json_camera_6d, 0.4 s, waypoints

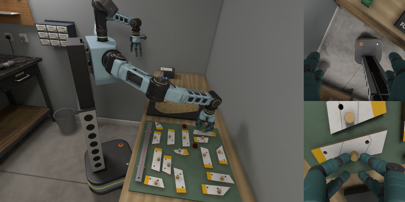R 311 159 973, 0 76 64, -93 -24 28, 15, tips 19 -14 131, 19 17 131, -19 15 131, -19 -16 131. L -131 -402 1340, -5 84 54, 40 51 -76, 112, tips 19 66 131, 19 -66 131, -19 -66 131, -19 66 131. Base. Camera 678, 5 -84 -54
{"right": {"position": [0.311, 0.159, 0.973], "rotation": [-0.367, 0.599, -0.712, -0.930, -0.237, 0.280], "gripper": 0.015, "thumb": [0.019, -0.014, 0.131], "index": [0.019, 0.017, 0.131], "middle": [-0.019, 0.015, 0.131], "ring": [-0.019, -0.016, 0.131]}, "left": {"position": [-0.131, -0.402, 1.340], "rotation": [0.913, -0.178, 0.366, 0.404, 0.507, -0.761], "gripper": 0.112, "thumb": [0.019, 0.066, 0.131], "index": [0.019, -0.066, 0.131], "middle": [-0.019, -0.066, 0.131], "ring": [-0.019, 0.066, 0.131]}, "base": [0.000, 0.000, 0.000]}

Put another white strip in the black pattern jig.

{"right": {"position": [0.312, 0.159, 0.973], "rotation": [-0.366, 0.599, -0.712, -0.930, -0.236, 0.280], "gripper": 0.009, "thumb": [0.019, -0.011, 0.131], "index": [0.019, 0.015, 0.131], "middle": [-0.019, 0.007, 0.131], "ring": [-0.019, -0.010, 0.131]}, "left": {"position": [-0.131, -0.402, 1.340], "rotation": [0.913, -0.179, 0.366, 0.404, 0.508, -0.761], "gripper": 0.112, "thumb": [0.019, 0.066, 0.131], "index": [0.019, -0.066, 0.131], "middle": [-0.019, -0.066, 0.131], "ring": [-0.019, 0.066, 0.131]}, "base": [0.000, 0.000, 0.000]}
